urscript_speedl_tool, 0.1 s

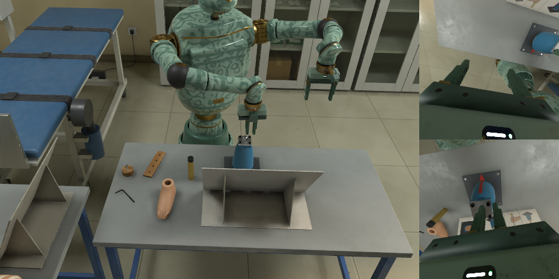R 182 944 1239, 1 100 -1, 100 -1 5, 17. L 450 805 1290, 0 100 -1, -100 0 3, 85. Base. Camera 1868, 1 62 78, 100 -1 0

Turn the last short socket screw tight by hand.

speedl(in_tool([0.002, 0.000, -0.018, 0.01, -0.01, -2.04]), a=5) # right
rq_move(216) # right
speedl(in_tool([0.000, 0.000, 0.000, 0.00, 0.00, 0.00]), a=5) # left
rq_move(58) # left
set_base([0.000, 0.000, 0.00])
